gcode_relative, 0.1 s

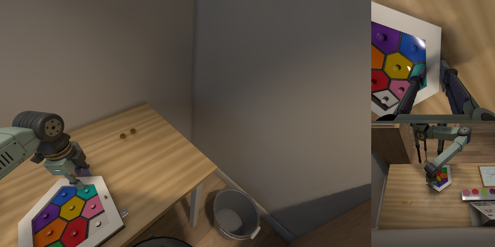R 618 200 35, 0 3 -100, 95 -30 -1, 30. Base. Camera 234 -31 532, 70 -27 -66, -36 -93 0

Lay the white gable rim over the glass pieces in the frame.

G91 G1 X-0.4 Y0.1 Z-0.2 A0.1 B-0.2 C0.0 S43.7
